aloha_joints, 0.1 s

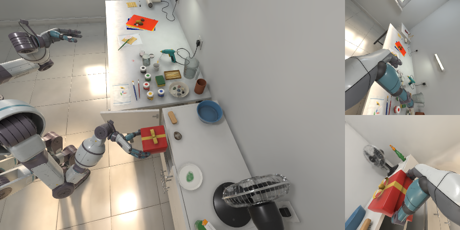R joints 18 13 29 141 -44 -82 132, 431 -644 848, 72 -66 -23, -67 -74 -1, 119, tips 21 -16 149, 30 133 151, 6 130 154. L joints 96 20 -37 142 17 -114 146, 647 -6 1155, 67 -72 -17, -66 -68 32, 119, tips 21 13 152, 30 -130 154, 6 -130 154. Torso joints 279. Camera 173 -908 1776, 47 21 -85, 53 -85 8
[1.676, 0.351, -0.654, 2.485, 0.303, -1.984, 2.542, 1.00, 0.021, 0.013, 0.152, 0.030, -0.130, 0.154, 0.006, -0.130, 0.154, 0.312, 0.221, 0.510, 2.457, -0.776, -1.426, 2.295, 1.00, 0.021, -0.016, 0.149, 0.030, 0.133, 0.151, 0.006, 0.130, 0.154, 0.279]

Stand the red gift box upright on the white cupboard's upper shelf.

[1.677, 0.350, -0.655, 2.485, 0.302, -1.986, 2.542, 1.00, 0.021, 0.013, 0.152, 0.030, -0.130, 0.154, 0.006, -0.130, 0.154, 0.243, 0.223, 0.433, 2.383, -0.843, -1.394, 2.450, 0.94, 0.021, -0.009, 0.150, 0.029, 0.118, 0.155, 0.006, 0.124, 0.154, 0.279]
